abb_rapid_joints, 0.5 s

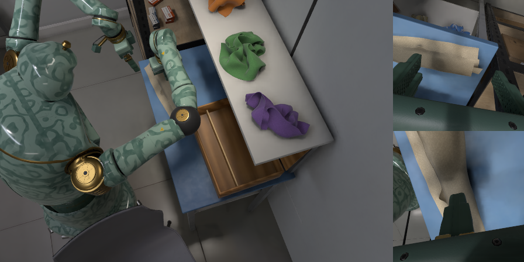R joints 120 12 -91 86 -116 111 -38, 555 -5 79, -1 1 -100, 97 -23 -1, 0. L joints 154 38 -115 125 -90 75 -140, 480 109 136, 19 -17 -97, 31 94 -10, 100. Torso joints 129. Base. Camera 237 -623 1144, 23 32 -92, 80 -59 0
T_ROB_R: MoveAbsJ [120.2,11.5,-91.4,85.9,-115.9,111.2,-38.3], vmax, fine, tool0;
T_ROB_R: g_MoveTo 0.0;
T_ROB_L: MoveAbsJ [153.5,37.7,-114.9,124.6,-90.1,74.9,-139.9], vmax, fine, tool0;
T_ROB_L: g_MoveTo 100.2;
Set_torso [128.5];
Set_base [0.0,0.0,0.0];

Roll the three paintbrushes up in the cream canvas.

T_ROB_R: MoveAbsJ [115.9,10.4,-93.5,85.3,-118.0,106.9,-38.1], vmax, fine, tool0;
T_ROB_R: g_MoveTo 64.7;
